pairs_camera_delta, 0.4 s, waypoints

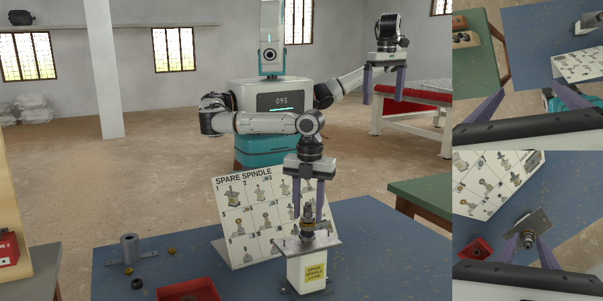R 224 177 974, 4 96 28, 89 10 -45, 48. L 558 -181 1265, 4 96 29, -94 13 -31, 128. Base. Camera 689, -4 -96 -29

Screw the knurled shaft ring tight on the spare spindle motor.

R: position x=+0 y=-1 z=+0 rotation rx=-1.6 ry=-45.9 rz=-13.4 grip=-40 | L: position x=+0 y=+0 z=+0 | base forward=+0 left=+0 turn_left=+0.0
